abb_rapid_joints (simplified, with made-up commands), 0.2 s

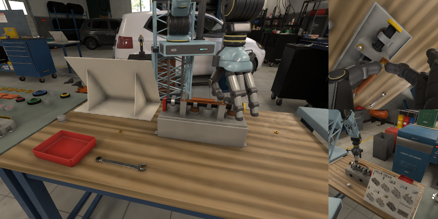R joints 9 41 10 96 -10 43 -7, 768 -21 165, 1 0 -100, 97 22 1, 6, tips 0 -16 157, 30 100 174, 0 13 160, -30 100 174. Torso joints 578. Base. Camera 1221 -312 394, -87 16 -47, 18 98 0
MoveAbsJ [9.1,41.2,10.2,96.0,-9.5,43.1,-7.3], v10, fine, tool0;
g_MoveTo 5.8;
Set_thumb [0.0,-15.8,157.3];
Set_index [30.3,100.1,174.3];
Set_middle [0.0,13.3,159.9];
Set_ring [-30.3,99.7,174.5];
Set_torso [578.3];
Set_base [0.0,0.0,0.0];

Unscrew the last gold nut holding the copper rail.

MoveAbsJ [13.0,41.7,15.7,96.0,-14.6,43.9,-25.5], v150, fine, tool0;
g_MoveTo 0.0;
Set_thumb [0.0,-12.7,155.3];
Set_index [30.3,97.8,175.5];
Set_middle [0.0,7.3,156.9];
Set_ring [-30.3,98.3,175.3];
Set_base [0.2,0.0,0.0];
